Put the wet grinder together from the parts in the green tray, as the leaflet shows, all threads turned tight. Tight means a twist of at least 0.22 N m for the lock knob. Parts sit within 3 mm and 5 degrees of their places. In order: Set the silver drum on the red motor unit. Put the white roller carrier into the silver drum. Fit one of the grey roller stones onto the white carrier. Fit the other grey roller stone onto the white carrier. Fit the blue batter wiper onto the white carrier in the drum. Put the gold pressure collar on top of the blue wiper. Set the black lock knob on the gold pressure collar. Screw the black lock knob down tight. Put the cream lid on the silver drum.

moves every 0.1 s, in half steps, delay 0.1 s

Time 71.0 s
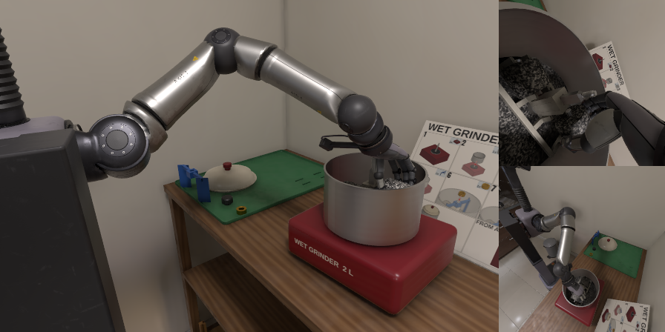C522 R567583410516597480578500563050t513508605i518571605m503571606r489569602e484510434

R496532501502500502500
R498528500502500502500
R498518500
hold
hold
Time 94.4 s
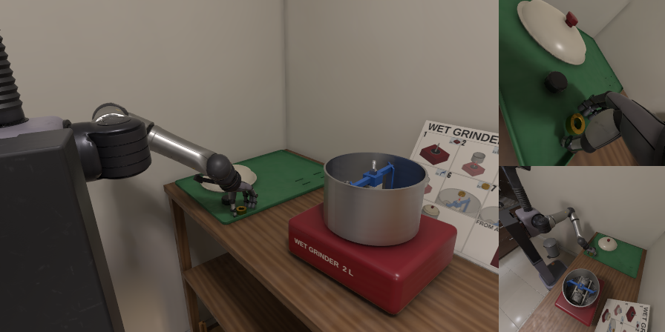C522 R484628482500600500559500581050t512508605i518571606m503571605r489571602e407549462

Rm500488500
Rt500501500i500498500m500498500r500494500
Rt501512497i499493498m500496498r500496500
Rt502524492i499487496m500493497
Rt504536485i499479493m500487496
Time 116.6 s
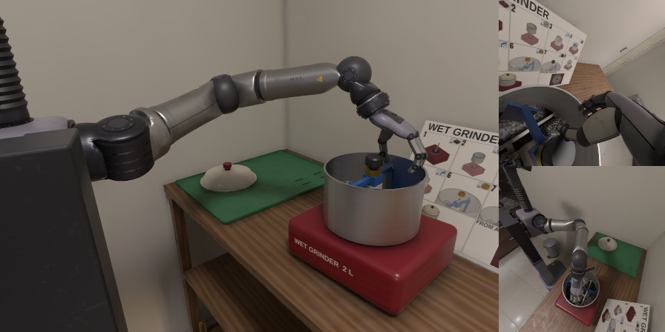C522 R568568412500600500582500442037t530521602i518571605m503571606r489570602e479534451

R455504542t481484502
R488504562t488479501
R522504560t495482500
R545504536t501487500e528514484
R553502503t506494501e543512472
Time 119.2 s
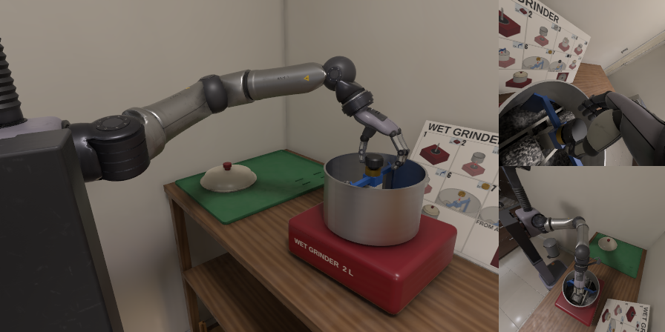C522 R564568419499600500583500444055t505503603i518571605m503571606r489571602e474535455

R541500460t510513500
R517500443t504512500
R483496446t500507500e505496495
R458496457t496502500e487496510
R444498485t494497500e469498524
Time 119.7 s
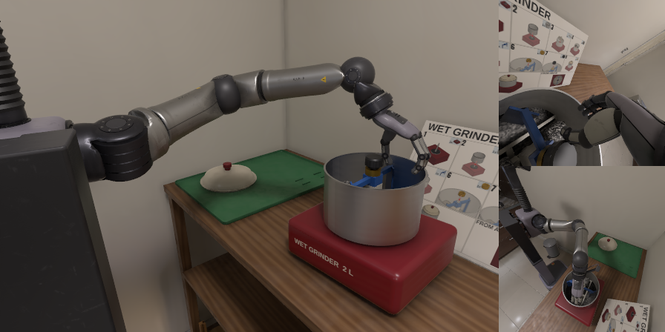C522 R570568412500600500582500443040t522519604i518571605m503571606r489571602e480535450

R443500512t492491501
R457500540t492486501
R478500559t495482501
R508502559t499482501
R535502550t506486501
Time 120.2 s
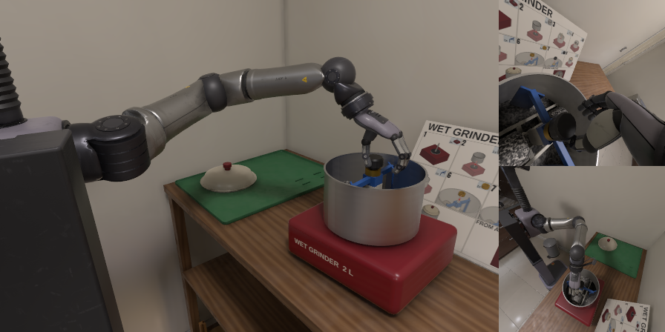C522 R562568415500600500582500443048t504511603i518571605m503571606r489571602e474534455

R554502525t509494501
R561500504t509500501
R549498473t506503500
R528496452t502506500e538502469
R497498448t499506500e513502488
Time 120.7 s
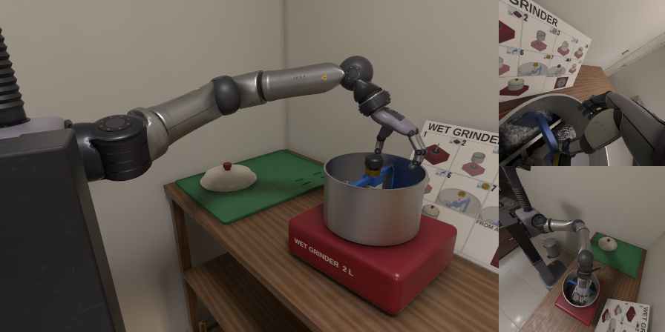C522 R573569418499600500582500443056t515502604i518571605m503571606r489571602e480535451

R472498457t497505500
R452498470t496503500
R439498484t494499500
R438500504t493494500
R445500529t495490500
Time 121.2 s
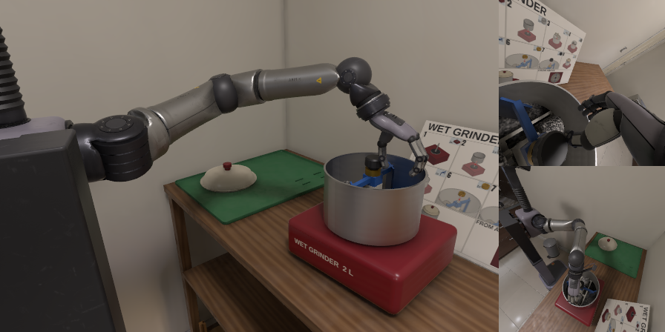C522 R567568409500600500582500443042t513516604i518571605m503571606r489571602e479534451

R468500547t498489500
R491500556t501490500
R517500548t503492500
R535500538t506496500
R549500520t507500501e537514477
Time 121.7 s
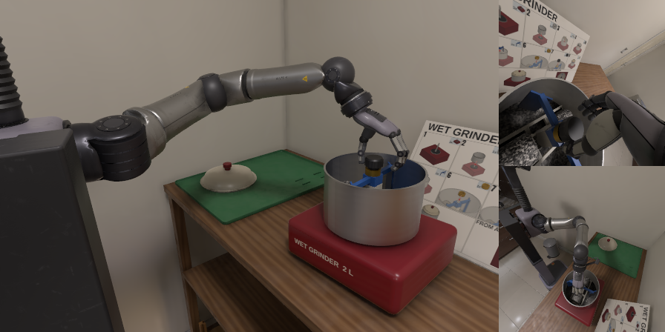C522 R563568418500600500583500444056t508502604i518571605m503571606r489571602e473534456

R557500501t505504501
R547498474t503505501
R530498452t501506500
R497498448t500504500
R472498457t499503500
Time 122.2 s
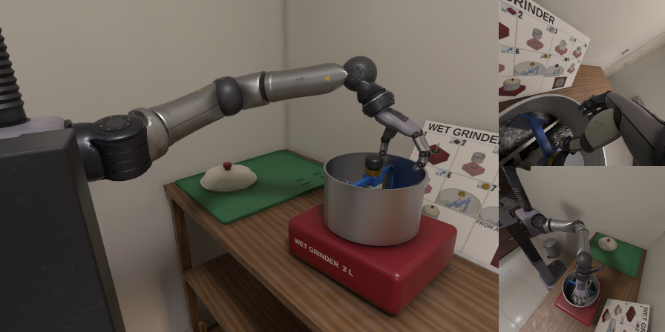C522 R573569415499600500582500443052t515506605i518571605m503571606r489571602e482536450

R452496472t497501500
R441498484
R440498506t494493500e462500529
R447500527t495489500
R468500549t498488500
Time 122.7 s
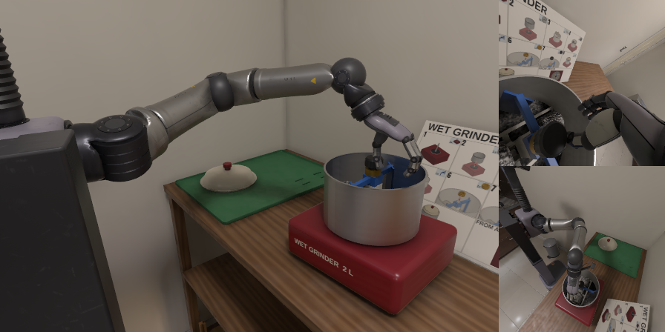C522 R566568409500600500582500443042t512516604i518571605m503571606r489571602e477533453

R487500556t501490499
R492502549t504493499
R487504536500496500500t506497500
R483504520500464500500t504501500e477480509
R485500510500432500500t502504501e486456498
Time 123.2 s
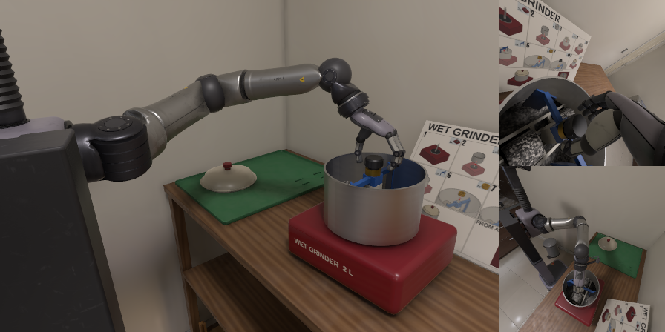C522 R561569419500600500583500444055t511503604i518571605m503571606r489571602e471535457

R490498501500434500500
R496498499500460498500
Rt500502500
R500498500500496500500
hold
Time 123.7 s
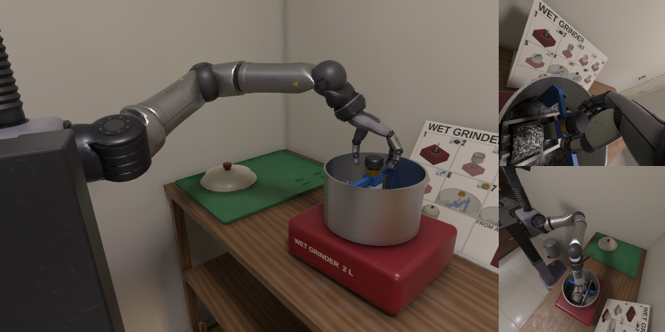C522 R560569420500600500597500475051t513507605i518571605m503571606r489571602e469528456

hold
hold
hold
Rt500503500i500497500m500496500r500496500
Rt500512500i500489500m500488500r500488500
Ri500488500m500488500r500488500
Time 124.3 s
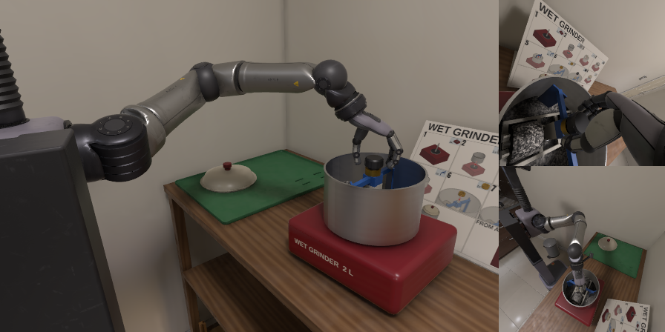C522 R560569420500600500597500475048t513509605i518570606m503569606r489570602e470528456

Rt500511500i500488500m500489500r500489500
Rt499500500i500499500m500500499r500495500
Rt501513497i500492498m501495498r500496500
Rt502528490i499484495m501490496
Rt504540482i499476491m501485495
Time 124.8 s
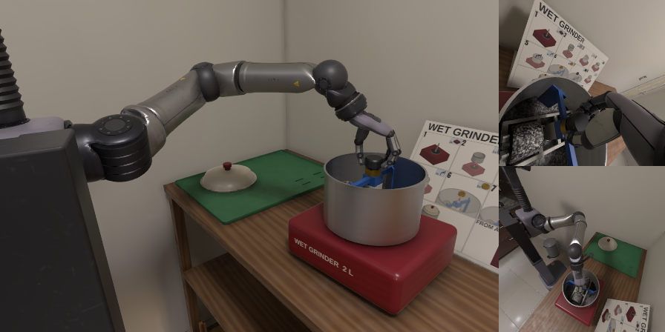C522 R560569420500600500597500475032t513517605i518561606m503563606r489557602e470528456

R496498499500504500500t504538483
R498498498500534500500t505538482i499475491m500483494r500498500
R500498498500570500500
R500498498500600500500t504536484i499476492m501483495e517568506
R499498496500610500500t503533486i498478493m501484495r501495498
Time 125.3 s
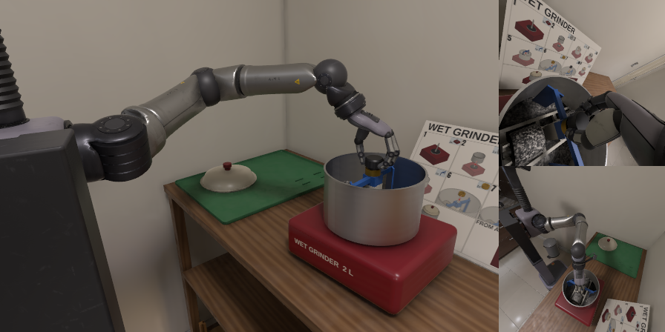C522 R560569420499600500588501453029t514520604i519561605m502563605r489555602e469531457

R499498496500596498500t502530488i498480494m501485496
R497498496500572498500t502528489i497481494m500486496r501496499
R496498497500542498500t502527490i498482495m501487496r500498500
R496498499500520500500t502526491i499483495r500499500
Rt502525492i499484496m501488497r500498500
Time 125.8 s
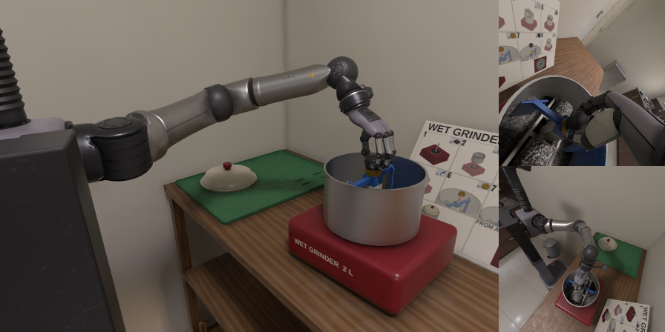C522 R561569420500600500549500413030t514519604i518561605m503562606r489553602e475541455

Rm500489497
Rt501524493
R496498499r501499500
R496498499500510500500t501525492
R496498499502534500500e522510485
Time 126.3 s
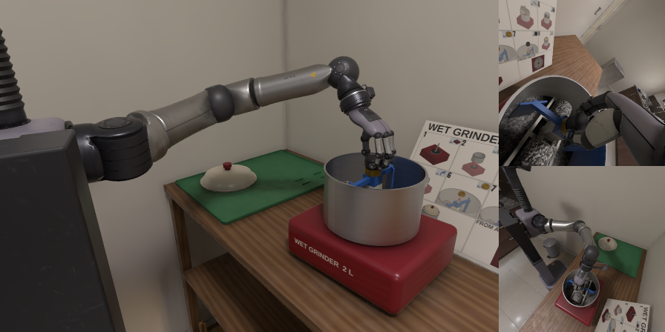C522 R561569420500600500548500412030t514518604i518560605m503562606r489553602e475541455

R496498499502554500500t502527490i499483495m501488496
R496498499500568500500t502531488i499481494m501487496
R496498497500568500500t503532488i499480494r500498499
R496498497500562500500t503533487
R494498497500546500500t504532488e537502463
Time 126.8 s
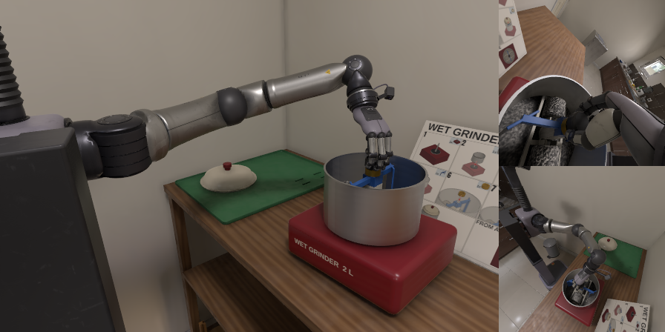C522 R561569420500600500509500400030t512518604i519560605m504562606r490554602e482542450

R494498499500528500500t504530489i498483495r500497499
Rt505528490i498484495m500488496
Rt505526492i498486496
Rt505525492m500489496r501498499
Rt505524493i498487497m500489497
Rt504520495i498489497m500492498r500499500
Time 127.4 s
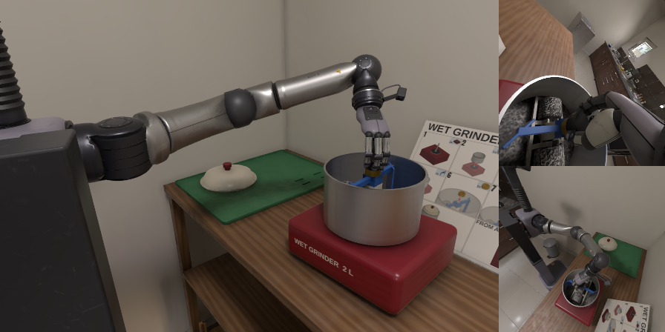C522 R561569419500600499493499400030t511518604i519559605m504562606r489553602e487542445

Rt502508499i499496499m500497499
Rt500499500i500501500m500501500r499500500
Rt500498500i500502500m500502500r500502500
Rt500497500i500503500m500503500r500504500
Rt500497500i500504500m500504500r500505500
Rt500490499i500511499m500510499r500511500
Rt501492500i499509500m500506500r500512500
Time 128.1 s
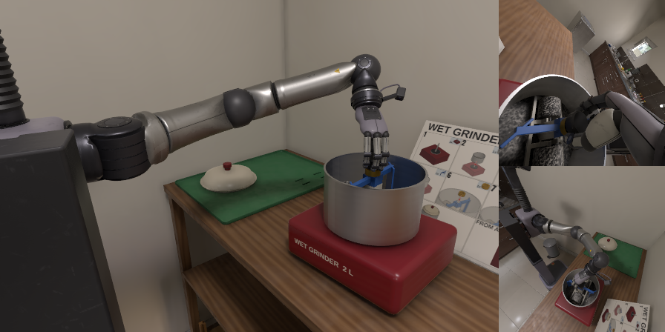C522 R560569419500600499493499400039t511513605i519564606m504566606r489558602e487542445

Rt501495500i499505500r500512500
Rt501500500
R496498501502494500500m500499500
R498498500502460500500
R498498502502420500500
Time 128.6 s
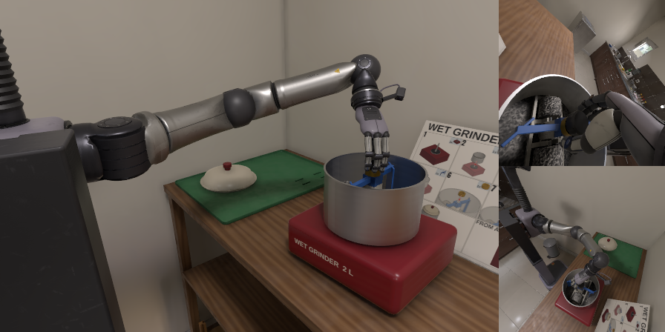C522 R560569419499600500495500400051t512507604i518571606m504571606r489571602e487542445

R495498505500388498500e426496564
R493498505500376498500
R492498501498372498500e433462541
R494496499498374498500e452438520
R496496497498396498500
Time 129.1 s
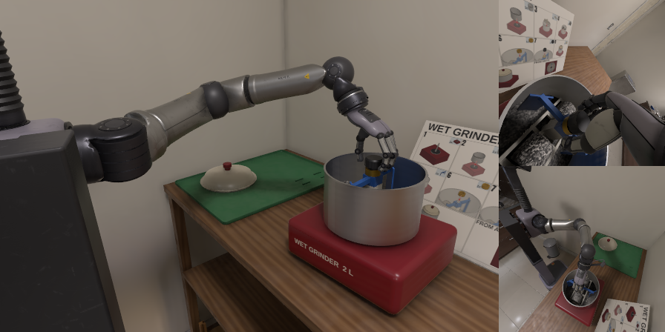C522 R560569421499600501570501429051t512508604i518571606m504571606r489571602e473539456

R496498497498424498500
R498498498498456498500
hold
hold
hold
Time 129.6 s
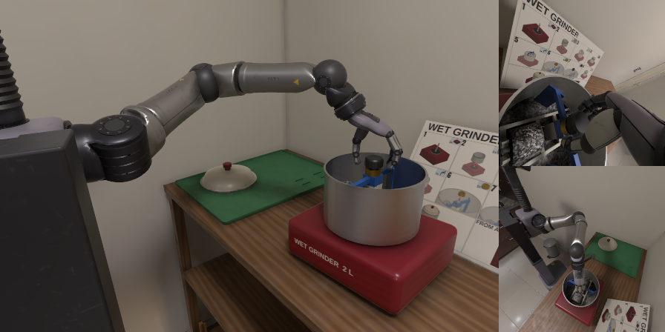C522 R560569420500600500594500466051t512508604i518571606m504571606r489571602e469528456

hold
Rt500508501i500493500m499492500r501492500
Rt500513501i500488500m499488500r501488500
Rt500512500m500487499r500488500
Rt500509500i500494500m500497500r500495500
Rt500505499i499496499m500496499r500495500
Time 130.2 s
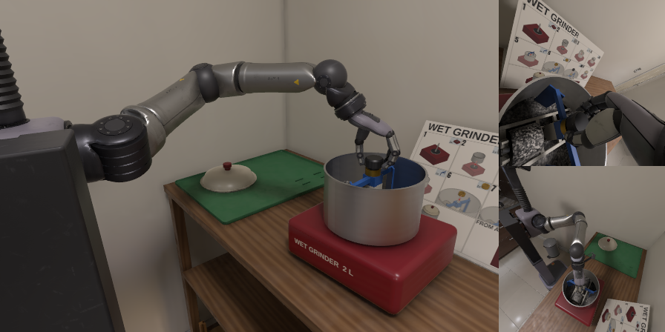C522 R560569420500600500594500466034t512516605i518562606m503563606r490560602e469528456

Rt502522494i499488497m500492497
Rt504535485i499479493m501487495
Rt505540481i499476492m501485495
R498498498500512500500t505540481i499475492m501483495r500499500
R498498498500536500500m501483494r500498500
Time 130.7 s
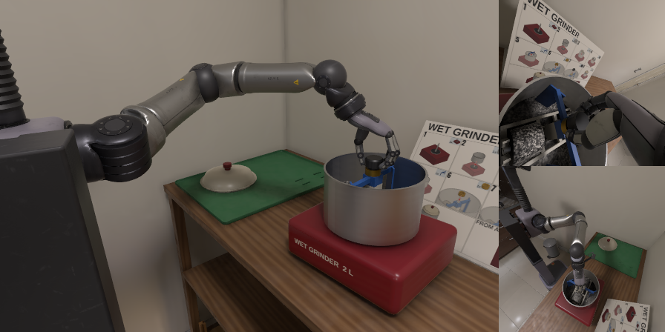C522 R560569420500600500594500466030t512519604i518561605m503563606r490556602e469528456

R500498498500558500500t505538482r500493498
R500498498500572500500t506534485i497478493m501484495r500494498e515556504
R499498496500572500500t508531487i496481494m500485495
R497498494500564500500t511528490i496484495m500486496r501497499
R495496495500550500500t512526492i497486496m500487496
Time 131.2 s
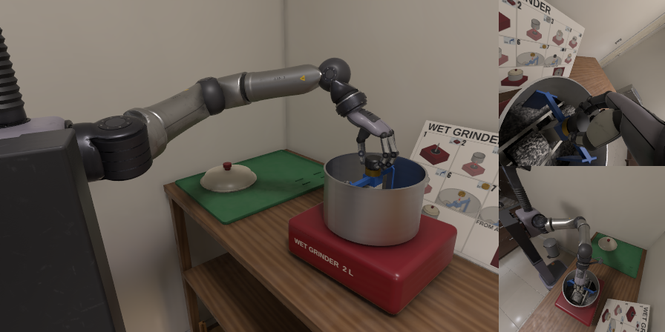C522 R561569420500600500572500431030t507519604i519560605m504563606r489554602e471536457

Rt513525492i498487496m500489497r500499500
R494496497500514500500t513524493r500499500
Rt514524493i498487497m499490497
Rt514525493
Rt514526492i498486496m500489497r500498500
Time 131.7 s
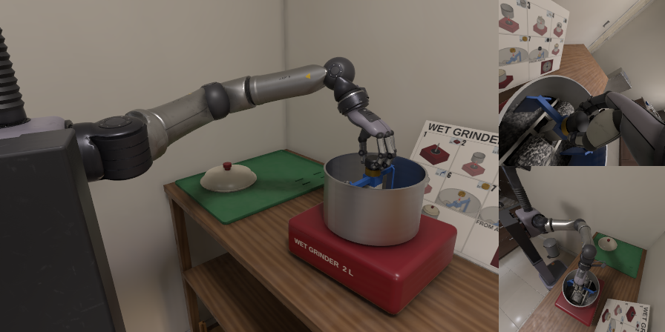C522 R560569420500600499560500420031t508518604i519560605m503562606r489554602e473539456

Rt512521495i498488497m500492498r500499500
Rt504508499i499495499m500497499
Rt499499500i500501500m500501500r500501500
Rt500498500i500502500m500502500r500503500
Rt500497500i500503500m500504500r500505500
Rt501496500i500504500m500504500r500506500
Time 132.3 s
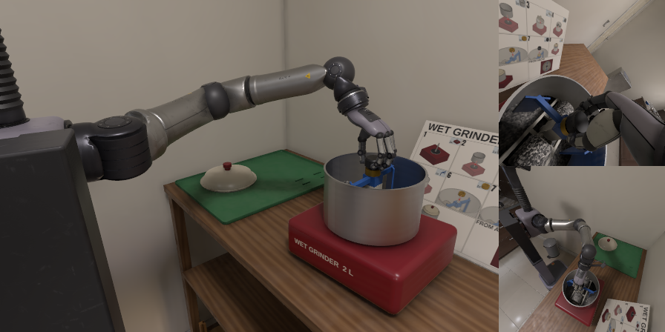C522 R560569420500600500559500419035t507516604i520563606m503564606r489555602e473539456

Rt502489500i499511500m500510500r500514500
Rt504492500i499508500m500506500
Rt504495500i499504500m500503500r500511500
Ri499500500r500505500
R498496500i499499500
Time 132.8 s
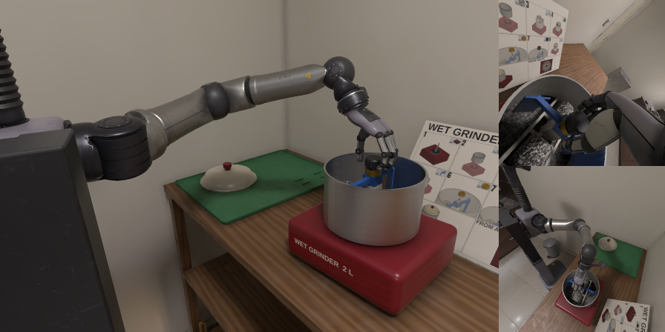C522 R560569420500600500559500419052t511507604i519572606m503572606r489569602e473539456

R496474503500498500500t501501500
R491446509500494500500
R474430530500478500500e475476511
R455432554502462500500e445474525
R439454575502448500500e422476535
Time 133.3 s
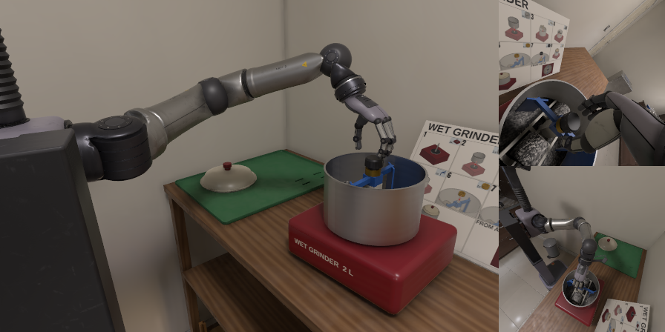C522 R558561423500600500565500424051t512508604i518571606m503571606r489571602e472537457

R433478586500440500500e408480536
R431502588500438500500e402486533
R431516588500438500500
R433526588500438500500
R431532588500438500500e409492514
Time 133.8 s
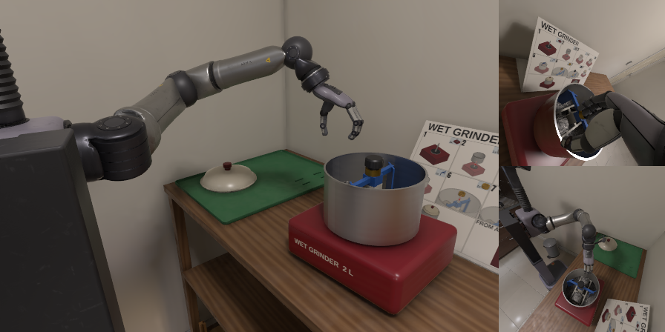C522 R544559441500600500591500459051t512508604i518571606m503571606r489571602e453533464

R431536588500438500500
R431538588500438500500
R431540588500438500500e427490498
R431540586500438500500e435496497
R431540586500440500500e441496494
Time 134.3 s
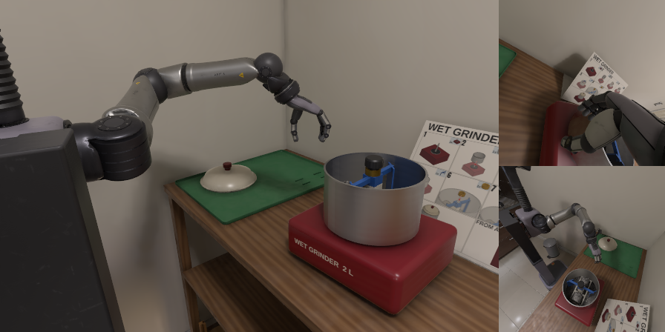C522 R530567461500600500600500504051t512508604i518571606m503571606r489571602e435530466

R431538586500440502500e449494493
R431538586502438502500e455496492
R431538586502438502500
R431540588502438500500
R431540588500438500500e473506495
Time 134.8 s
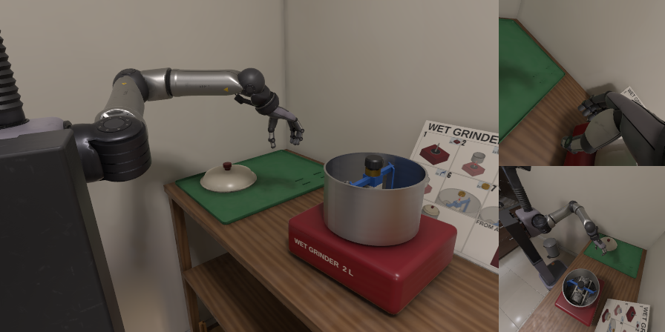C522 R516576480500600500588500548051t512508604i518571606m503571606r489571602e423530464

R433540588500438500500e480510499
R433540586500438500500e486512500
R433540588502438500500e492514501
R431540586502438502500e496516503
R431540586502438502500e501518504
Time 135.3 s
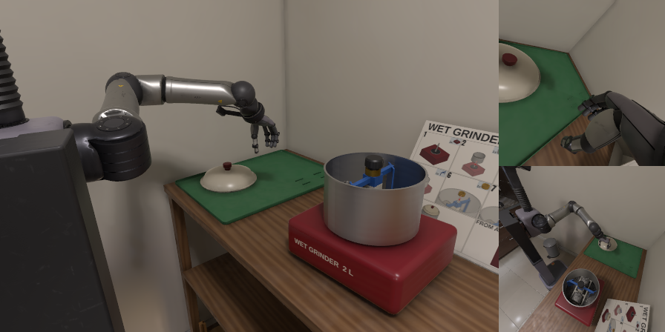C522 R503584497500600499561500580051t512508604i518571606m503571606r489571602e418532464

R431538586500438500500e505520505
R431538588500438500500e511522507
R431540588500438500500e517524508
R431540586502438502500e523526509
R433540586502438502500e532528510
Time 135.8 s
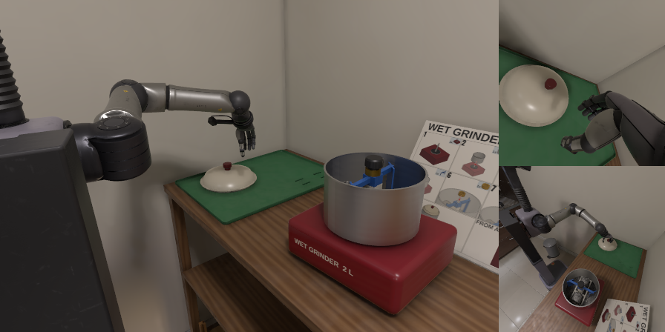C522 R487594518500600499514501599050t512508604i518571606m503571606r489571602e419536465

R433540586502438502500e540532511
R435538585502440500500e546534510
R438534577502444500500e550536510
R446528566502452500500e549536508
R463518541500468500500
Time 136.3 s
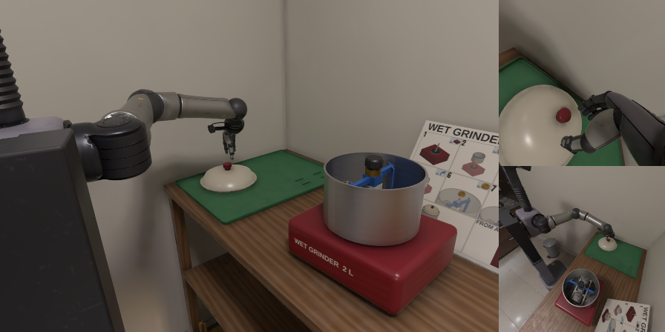C522 R473603537500600500469500595050t512508604i518571606m503571606r489571602e428543467

hold
hold
hold
R500498498
hold
hold
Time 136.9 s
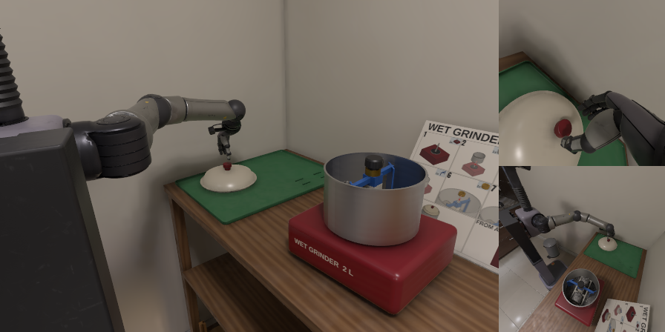C522 R470605541500600499460501592050t512508604i518571606m503571606r489571602e432546468

R500522498502500500500
R501544496
R501554496
R499548496
R498528498
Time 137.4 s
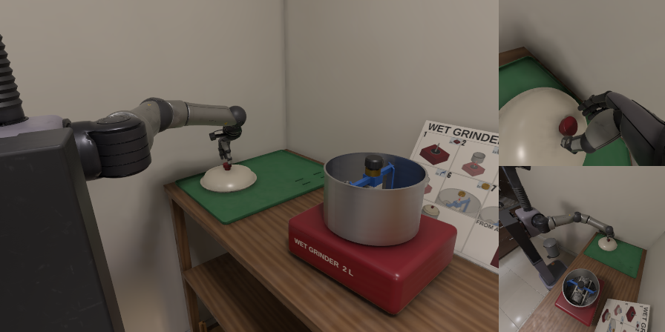C522 R470609541500600500460500592050t512508604i518571606m503571606r489571602e434549468

hold
R500502498
hold
hold
hold
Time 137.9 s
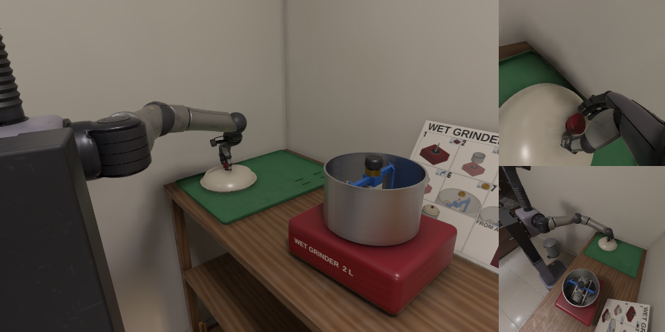C522 R470615541500600500460500592050t512508604i518571606m503571606r489571602e434551468

hold
R497496496
R499496496
R499496496
R499496496
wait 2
Rt500504500i500497500m500495500r500496500
Rt500512500i500489500m500487500r500488500
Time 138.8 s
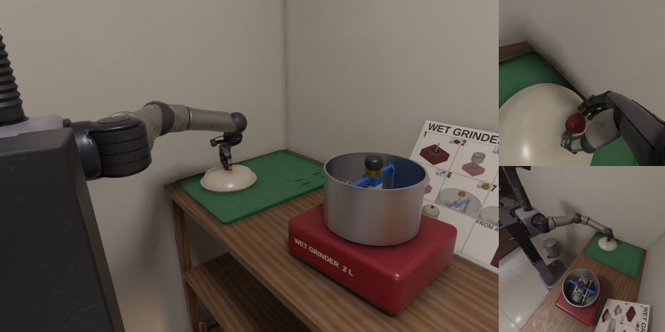C522 R470614541500600500460500592050t512508604i518571606m503571606r489571602e434551468

Ri500489500m500487499r500488500
Rt500511500i500488500m500494499r500490500
Rt500503500m500495500r500495500
Rt501505499i500496499m500498500r500494500
Rt502520494i499488496m501493498
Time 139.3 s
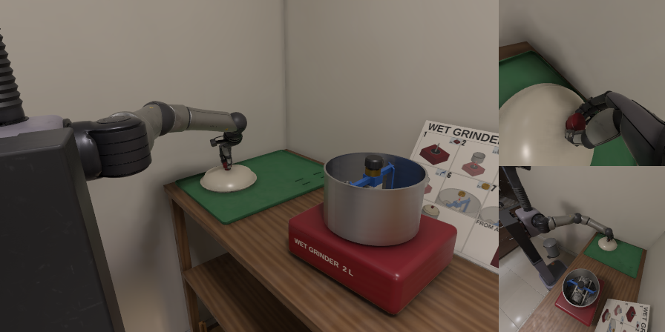C522 R470614541500600500460500592028t512519605i518559606m503559605r489558602e434551468

Rt504533486i499481493m501490496
R499494496t503531487i499482494
R505470489500504500500t503530488i500481494m500489496r500497500
R513446478500512500500t503526490i500482494e476468501
R530426454500526500500t502522492i499484495m500490497e459452497
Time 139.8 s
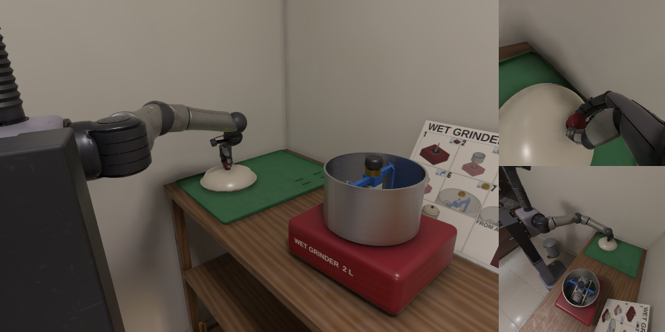C522 R470614540500600500460500592024t513522604i518558605m503558605r489553602e434550468

R547422429500538500500t501517495i498488497m501492498e451452494
R559422413500548500500t501513497i499490498m501494499
R566424406500552500500t501510498i500492498
R568424406500554500500t500507498i500493498m500495498
R568426406500554500500t500506499i499495499m500496499e478452489
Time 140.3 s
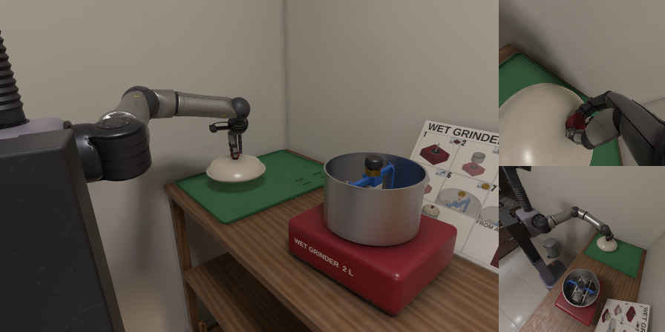C522 R480598527500600501486499599025t513520604i518558606m504558606r489551602e424539466

R568426404498554500500t500505499i499497499m500497499e485460490
R566426404498552500500t501509498i500495499e491466491
R566426404498552500500t501515496i500493498m500496498e499466492
R566426406500554500500t501517496i500491498m500495498e503466492
R566426406500554500500t501517496m500494498e509468493
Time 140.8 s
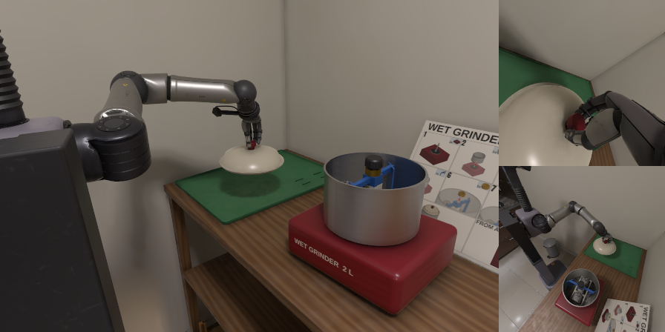C522 R495583507500600500526500597025t513519604i518557605m503557606r489551602e421530464

R566426406500554500500t502518495i499489497e513470494
R568428406500554500500m501493498e520472495
R568428406500552500500t501516496i499490497e528474496
R568428406498552500500t501515496
R566426406498552500500t501514497m500494498
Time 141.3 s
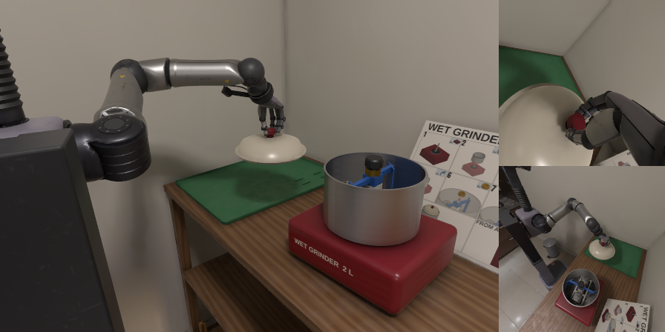C522 R510568487500600501561499579025t513520604i518558605m503557606r489551602e424524463

R566426406498554498500t501513497i500492498e538480497
R564426407500554498500t501512497m500495498e544484498
R564428407500554498500i500493498e552486497
R566428406500554500500t500511497e560486496
R568436404500554500500e568488493
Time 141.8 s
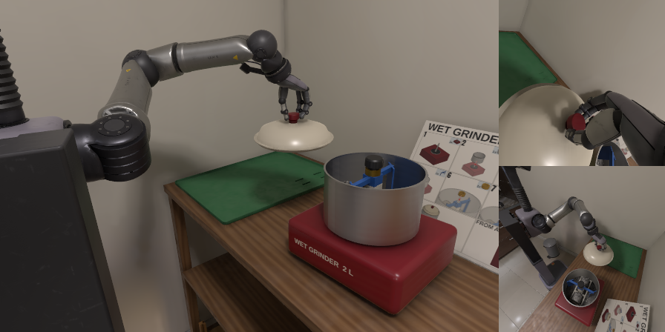C522 R524552467500600501587500549025t513520604i518557605m503557605r489551602e433519462

R572446402500556500500t501515496i499492498e574494492
R573466397500558500500t501518496i499490498m500494498e578502492
R575486395498560500500t502520494i499489497m500493497e582512493
R575508395500560500500e582520491
R575526397500560498500t501517495e583528489
